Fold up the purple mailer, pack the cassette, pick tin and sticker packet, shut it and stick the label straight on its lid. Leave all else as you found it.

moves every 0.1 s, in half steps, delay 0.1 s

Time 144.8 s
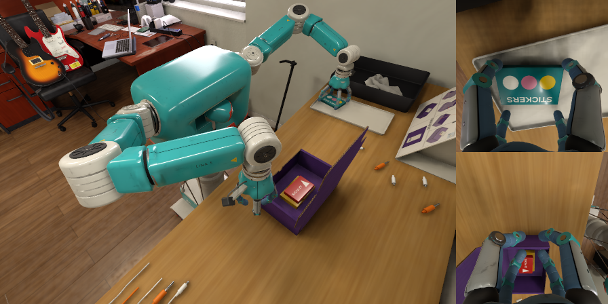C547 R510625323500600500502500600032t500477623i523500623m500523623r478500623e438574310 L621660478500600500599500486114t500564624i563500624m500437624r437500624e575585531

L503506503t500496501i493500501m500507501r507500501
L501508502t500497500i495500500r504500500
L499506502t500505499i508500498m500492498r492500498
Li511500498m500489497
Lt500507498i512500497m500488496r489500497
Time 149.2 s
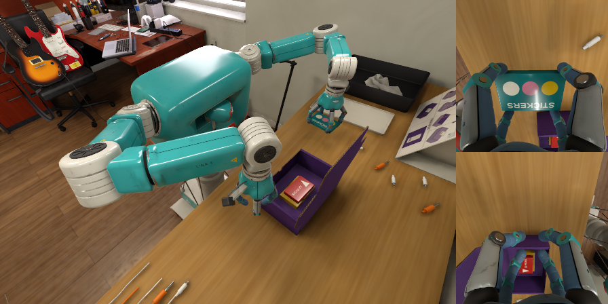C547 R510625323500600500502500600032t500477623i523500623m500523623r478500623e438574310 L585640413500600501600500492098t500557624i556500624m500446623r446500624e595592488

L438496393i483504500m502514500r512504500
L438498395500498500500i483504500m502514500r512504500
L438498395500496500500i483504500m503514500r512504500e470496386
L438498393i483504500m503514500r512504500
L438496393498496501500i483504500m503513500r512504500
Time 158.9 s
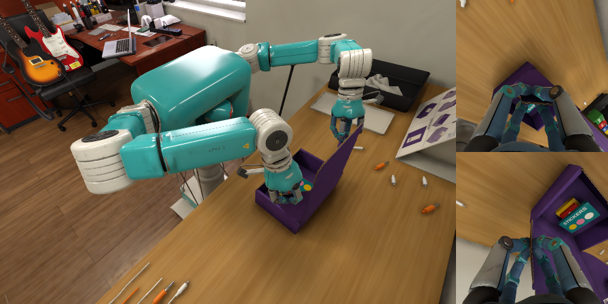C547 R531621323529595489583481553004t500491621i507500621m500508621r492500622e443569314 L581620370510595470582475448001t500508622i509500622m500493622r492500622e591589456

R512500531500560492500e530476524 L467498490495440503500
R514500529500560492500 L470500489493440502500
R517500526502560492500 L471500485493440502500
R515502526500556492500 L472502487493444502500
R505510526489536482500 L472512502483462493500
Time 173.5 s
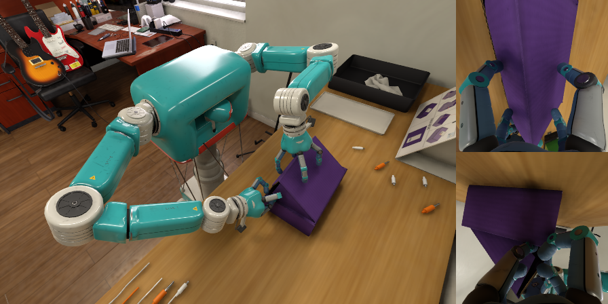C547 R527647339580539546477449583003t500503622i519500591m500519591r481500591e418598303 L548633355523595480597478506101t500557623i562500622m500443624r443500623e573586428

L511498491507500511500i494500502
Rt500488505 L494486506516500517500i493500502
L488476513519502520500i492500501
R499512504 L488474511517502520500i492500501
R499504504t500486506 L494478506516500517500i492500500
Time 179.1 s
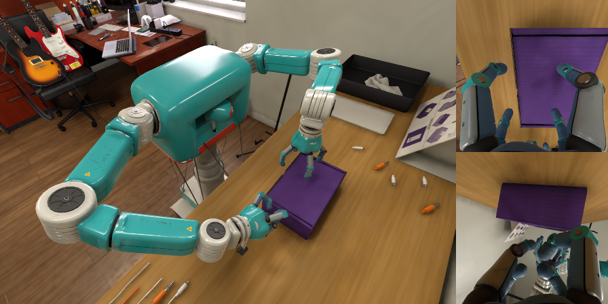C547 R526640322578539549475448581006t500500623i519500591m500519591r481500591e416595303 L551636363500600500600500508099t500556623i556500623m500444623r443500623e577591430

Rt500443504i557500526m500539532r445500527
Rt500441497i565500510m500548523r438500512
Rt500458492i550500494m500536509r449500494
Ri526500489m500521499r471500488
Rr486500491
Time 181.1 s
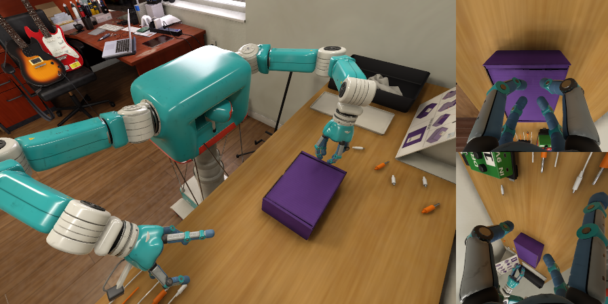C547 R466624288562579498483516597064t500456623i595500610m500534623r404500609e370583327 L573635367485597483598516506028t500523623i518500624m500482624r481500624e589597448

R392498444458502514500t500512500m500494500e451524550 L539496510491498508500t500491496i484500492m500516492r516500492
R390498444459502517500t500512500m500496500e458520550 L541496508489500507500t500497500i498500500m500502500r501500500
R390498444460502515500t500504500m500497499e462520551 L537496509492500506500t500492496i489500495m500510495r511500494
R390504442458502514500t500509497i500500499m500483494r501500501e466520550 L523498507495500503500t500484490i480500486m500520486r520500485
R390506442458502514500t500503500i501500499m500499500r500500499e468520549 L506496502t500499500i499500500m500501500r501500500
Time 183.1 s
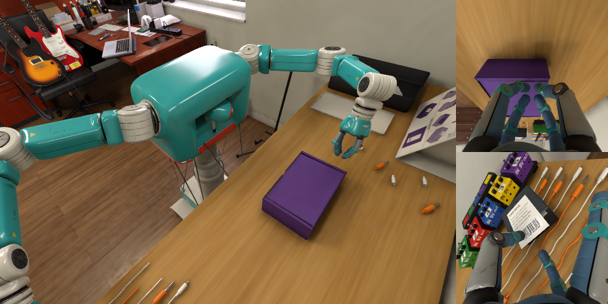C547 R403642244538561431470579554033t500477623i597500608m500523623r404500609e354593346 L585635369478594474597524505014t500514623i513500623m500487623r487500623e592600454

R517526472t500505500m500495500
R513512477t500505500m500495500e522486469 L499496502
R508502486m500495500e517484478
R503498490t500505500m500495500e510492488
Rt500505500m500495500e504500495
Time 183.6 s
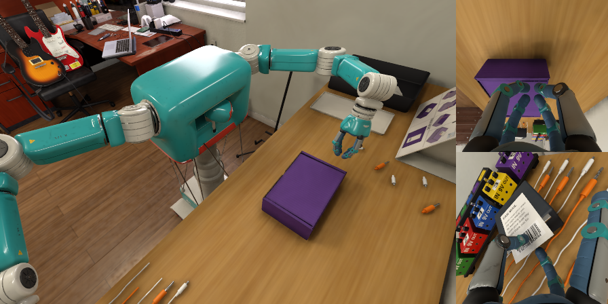C547 R407649238539561431470579553017t500485623i597500608m500516623r404500609e360590338 L585635369478594474597524505014t500514623i513500623m500487623r487500623e592600454

R500496500t500505500m500494500
R499494502t500501500m500494500
R499492502t500499500m500494500
R500490500m500494500
R500484500t500502500m500497499
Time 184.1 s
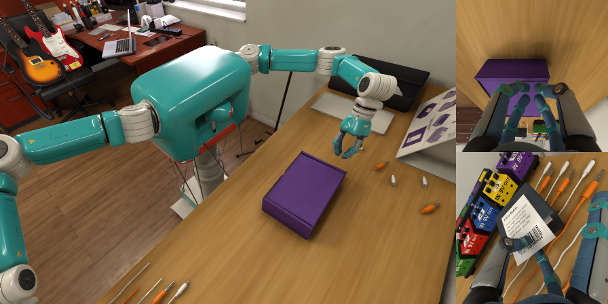C547 R407648237539561431470579553006t500489623i597500608m500509624r404500609e360590337 L585635369478594474597524505014t500514623i513500623m500487623r487500623e592600454

R500480500t500512495i498500502m500486491r502500501
R500474500t500504500i499500500m500497500r500500499
R498464499t500502500m500499500r499500499
R498448501t500513491i498500502m500480485r501500501
R496434505t500525479i497500503m500466464
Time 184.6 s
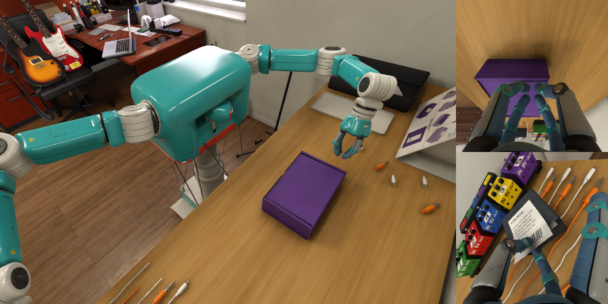C547 R407643237539561431470579553000t500492623i595500609m500504623r405500609e359590338 L585635369478594474597524505014t500514623i513500623m500487623r486500623e592600454

R495424509t500529471i495500504m500461451r505500504e489504515
R495420511t500528473i495500504m500463454r505500504e489506515
R493436508t500528474i495500504m500463455r505500504e493504510
R496468505t500527475i494500504r505500504
Rr506500504
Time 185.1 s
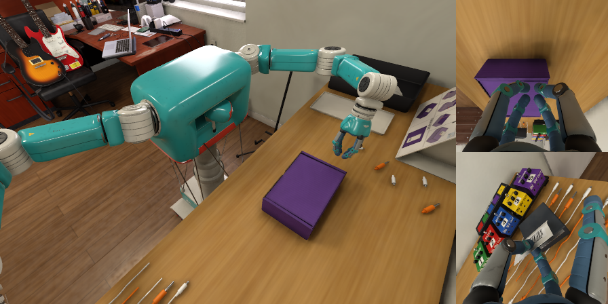C547 R406625239539561431470579553000t500495620i590500613m500502621r409500613e357590342 L585635369478594474597524505014t500514623i513500623m500487623r487500623e592600454

Ri494500504r506500504
Ri494500503r506500504
R521496519i494500503r506500503
R560492550500496500500i494500503r506500503
R591488573500492500500i494500503r506500503e494496513
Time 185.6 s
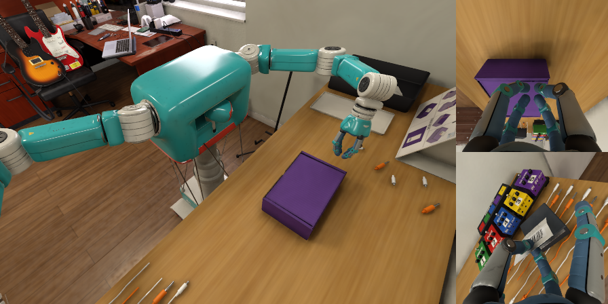C547 R408624240539561431470579553000t500495620i581500619m500502621r417500618e356590343 L585635369478594474597524505014t500514623i513500623m500487623r486500623e592600454

R599486580500492500500e495498509
R599488580500492500500r504500502e499496502
R599492580502492501500e505496491
R599492580506492502500
R599492580511492505500
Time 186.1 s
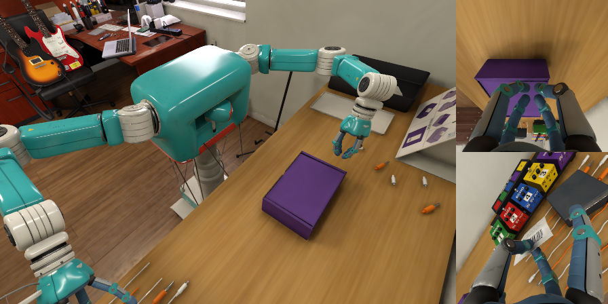C547 R434622261543562434465579551000t500495620i575500622m500502621r424500621e356589344 L585635369478594474597524505014t500514623i513500623m500487623r487500623e592600454

R600496578517492512500
R600496578521494513500
R600496578521494513500
R599496580515492511500
R599498580512492508500
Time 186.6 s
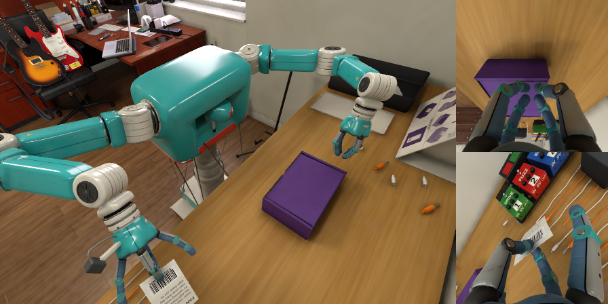C547 R460621282540575447455566560000t500495620i575500622m500502621r425500622e368583329 L585635369478594474597524505014t500514623i513500623m500487623r487500623e592600454

R599498580509492505500
R599496580505492504500e601468449
R599496580502492501500e609464458
R597496580499492498500e614468468
R596500582495492494500
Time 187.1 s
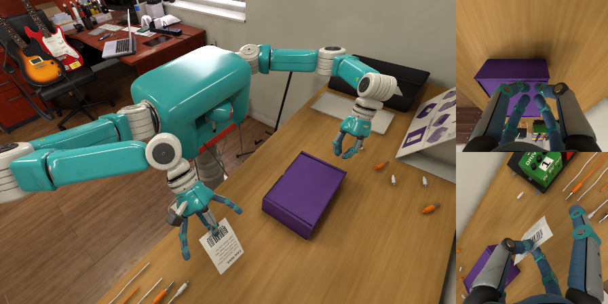C547 R487621304540580455447560560000t500495620i575500622m500502621r425500622e395575314 L585635369478594474597524505014t500514623i513500623m500487623r487500623e592600454

R596498582492492491500
R598496582489492488500
R596500582486492485500e632484507
R596502582483492480500e634488520
R596502582484492483500e632496527
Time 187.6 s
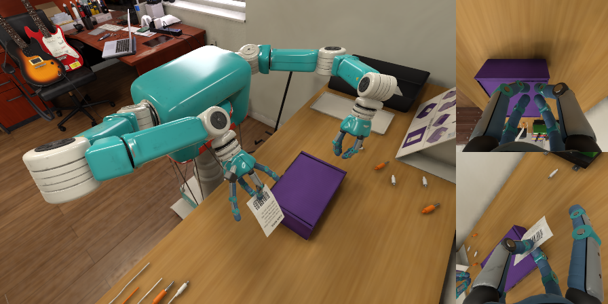C547 R514622326549572451449569551000t500495620i575500622m500502621r425500622e429569311 L585635369478594474597524505014t500514623i513500623m500487623r486500623e592600454

R596504582490492486500e630504539
R596504582494492492500e621506549
R596506582497492497500e610508556
R575502564
R534500531
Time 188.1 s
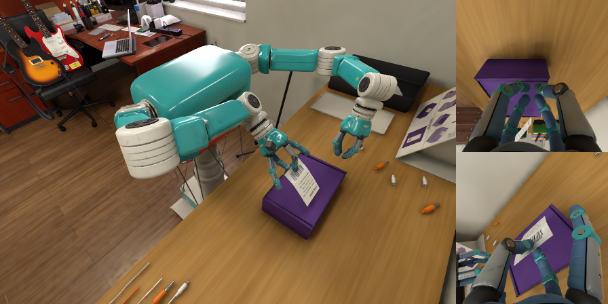C547 R541623347559562449453579541000t500495620i575500622m500502621r425500622e462570322 L585635369478594474597524505014t500514623i513500623m500487623r486500623e592600454

R504498507501498498500
hold
hold
R501524490
R501550482500502500500 L495498496
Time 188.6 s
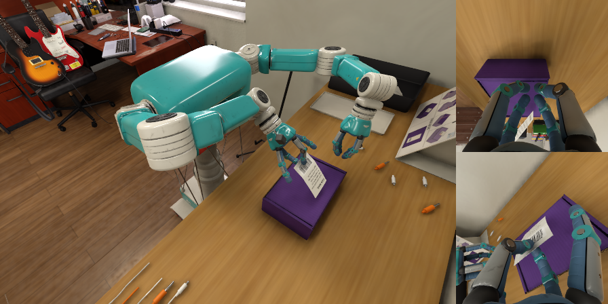C547 R545623351561562449453579540000t500495620i575500622m500502621r425500622e467570325 L585635369478594474597524505014t500514623i513500623m500487623r486500623e592600454

R496552493 L477500472
R489538509 L458502445500502500500
R481532513e510510503 L447504434
R482528511e511510505 L445506433
R488522511 L444508437
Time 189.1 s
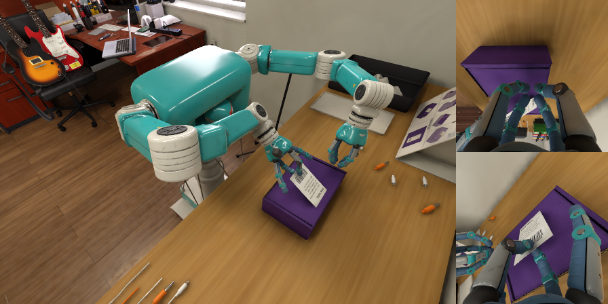C547 R544636350560562449454579540000t500495620i575500622m500502621r425500622e470577324 L578636359478594474597524504014t500514623i513500623m500487623r486500623e588600445

R493518510 L441512440
R494518506 L441514440
R494520505 L444514443499500502500
R495518503 L455518457
R497514503 L468522474
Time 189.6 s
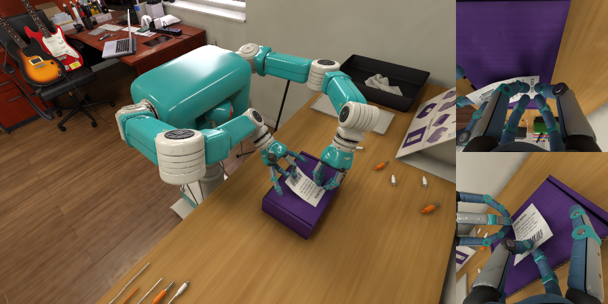C547 R542642352560562449454579540000t500495620i575500622m500502621r425500622e472580324 L563640343478594475597524504014t500514623i513500623m500487623r486500623e576601428

R499508502 L485524489
L494526498
L499524502
L497530503
Rt500527476m500462454 L498530501t500505503i503500502
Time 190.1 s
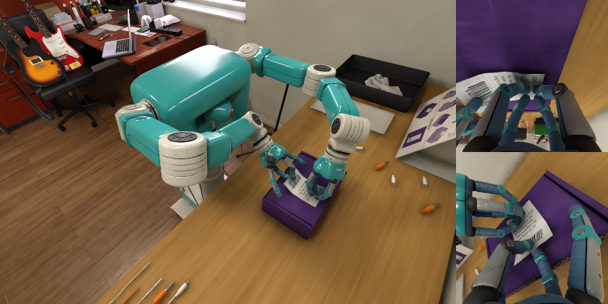C547 R541644353560561449454579540000t500495620i575500622m500502621r425500622e472582324 L559645339478594473597524504010t500510621i511500621m500487623r486500623e574603425

hold
Lt500509505i507500504
R500498500 Lt500510506i508500505
Rt500521483m500468468 Lt500512507i509500506
Rt500508495m500487491 Lt500513507i510500506
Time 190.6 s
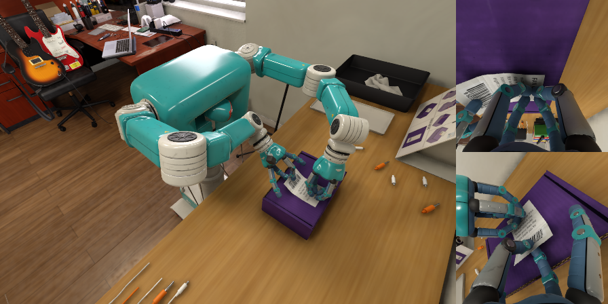C547 R541644353560561449454579540000t500495621i575500622m500502621r425500622e472582324 L559645339478594473597524504008t500508619i509500620m500487623r486500623e574603425

Rt500499500m500501500 Lt500514507i511500506
Rt500498500m500502500 Lt500515507i512500506
Rt500497500m500503500 Lt500517508i513500507
Rt500496500m500504500 Lt500518508i515500507
Rt500490501i510500495m500514501r490500495 Lt500519508i516500507
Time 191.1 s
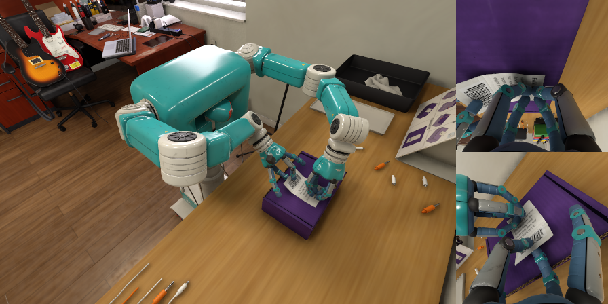C547 R541644353560561449454579540000t500492621i575500622m500504622r425500622e472582324 L559645339478594473597524504008t500508620i509500621m500487623r486500623e574603425

Rt500492502i512500494m500516501r486500492 Lt500520508i517500507
Ri512500493m500516500r484500490 Lt500521508i518500507
R498500501499500502500t500498501i511500493m500513500r489500492 Lt500523508i519500507
Ri508500494m500512501r492500494 Lt500524508i520500507
R494502505t500499500i508500494m500512502r495500496 Li521500507
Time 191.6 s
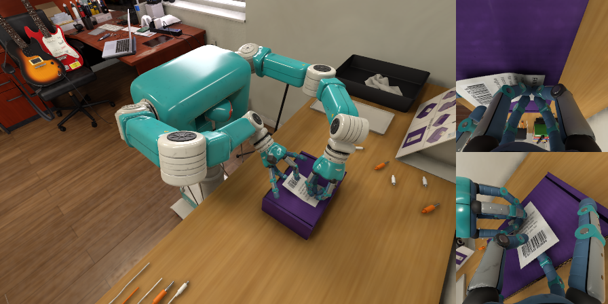C547 R542643352560561448454579540018t500483623i588500615m500515621r410500613e472582324 L559645339478594473597524504009t500509621i509500621m500487623r486500623e574603425

R494500505 Lt500525508i522500507
R491500508i503500497m500511503r498500498 Li522500507
R486500510 Lt500525508i523500507
R481502515i501500499 Lt500525508i523500507
R477502520i503500497m500507501 Li523500507
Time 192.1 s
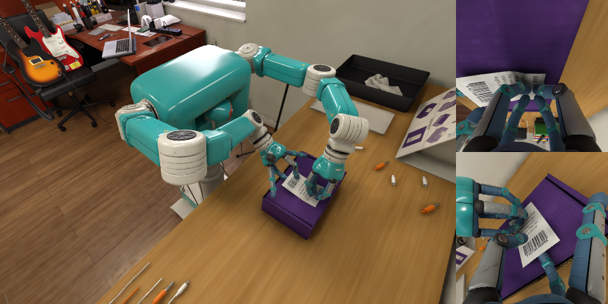C547 R541642353560561448454579540024t500482623i594500610m500520623r404500609e472581324 L558644339478594473597524504011t500511621i511500622m500487623r486500623e574603425

R471502527i503500497 L503532503t500524508i523500507
R463496524505500506500i503500497m500507501e499490504 Li522500507
R443476495514500517500i502500498e453470475
R424452460522500525500i502500498e401452449 Lt500520506i519500506
R425448431526500531500m500496499e370456440 Lt500519506
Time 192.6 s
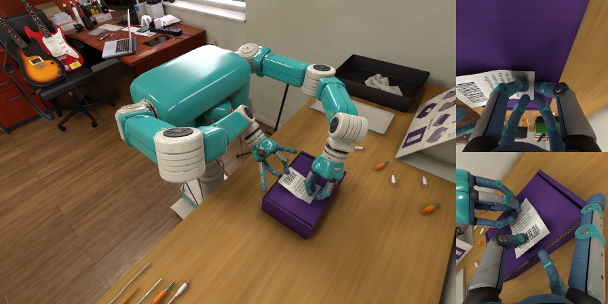C547 R533640356557566451450575543028t500482623i593500611m500524624r404500608e469578323 L557644339477593473597525503015t500515623i516500623m500487623r486500623e574603425

R433452419528500532500i502500498m500493499e363472448 Li518500506
R436454414528500532500i502500498e368484460 Lt500518506
R435456411526500531500i502500498e380492474 Lt500517505i517500506
R433460411523500528500i502500498e394498485
R433464411518500522500i502500498 Lt500516505
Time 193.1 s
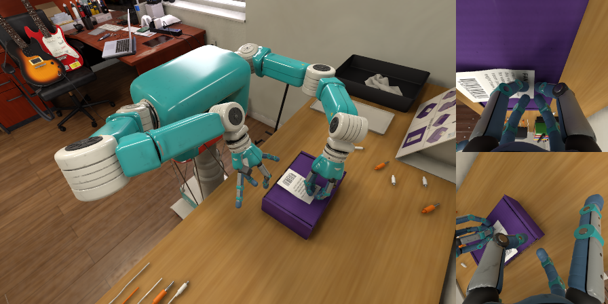C547 R513628336535589470433546558023t500482623i592500612m500519624r404500608e435571311 L557644339477594473597524503015t500515624i516500624m500487623r486500623e574603425

R433466411516500522500i502500498 Lt500515505i516500506
R437470418516500522500
R462482447510500514500
Ri504500497 Lt500514504i515500505
R503500497 Lt500513504
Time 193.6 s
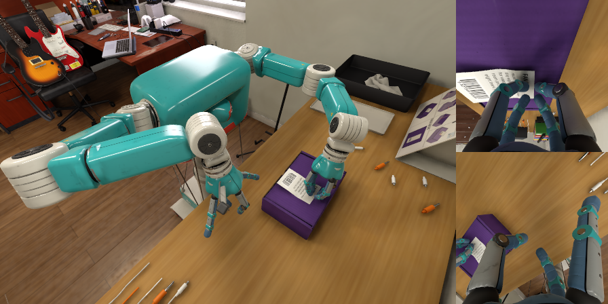C547 R496620316519597485427524564022t500482623i590500614m500518623r404500608e415573309 L557644339477594473597524503015t500515624i515500624m500487623r486500623e574603425

hold
Ri503500497 Lt500512504i515500505
Ri503500497 Li514500505
R505502497i503500497 Lt500511504
R508502494i502500498
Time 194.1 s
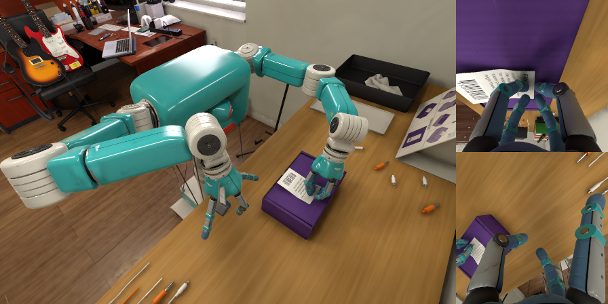C547 R496620316519597484427524564022t500482623i593500612m500518623r404500608e415573309 L557644339477594473597525503015t500515623i515500624m500487623r486500623e574603425

Li513500505
Lt500510504
Ri502500498
Ri504500496 Li512500505
L508534502t500509503
L508518502502500499500
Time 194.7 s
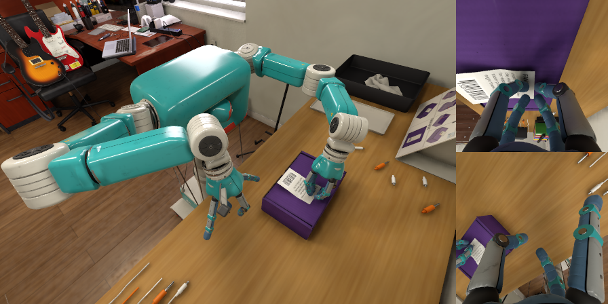C547 R496620316519597484427524564022t500482623i591500613m500518623r404500608e416573309 L558644339477594473597525503015t500514623i515500624m500487623r486500623e574603425

L506496502i511500505
R502500499 L498480508t500508503
L485468516t500504502
L483472516t500495499i500500499
Lt500492497i491500496
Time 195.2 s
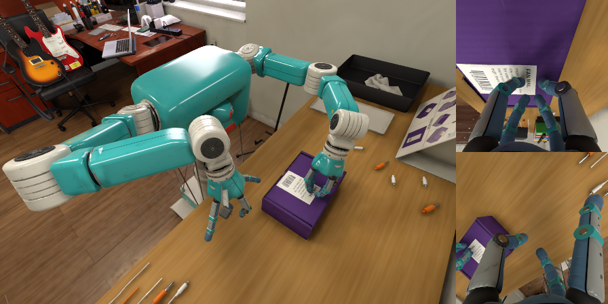C547 R497621315518597484427524564022t500482623i592500612m500518623r404500608e416573309 L557640340478594474597524504022t500522626i524500628m500487623r486500623e574601426

Li490500495
Lt500496498i492500496
L498498501i496500498
L493510502
L491526503
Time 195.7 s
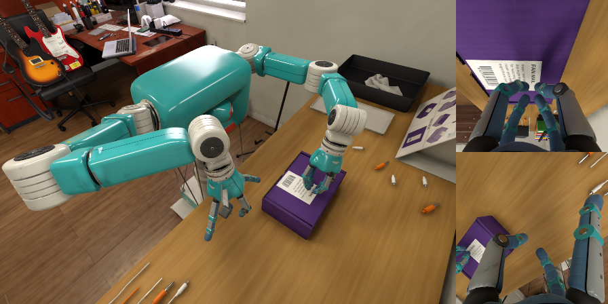C547 R497621315518597484427524564022t500482623i592500612m500518623r404500608e416573309 L556639341478594474597524504014t500514623i515500623m500487623r486500623e575600427

L493530504
L497526503
L498522501
L498528501
L498530501t500503502
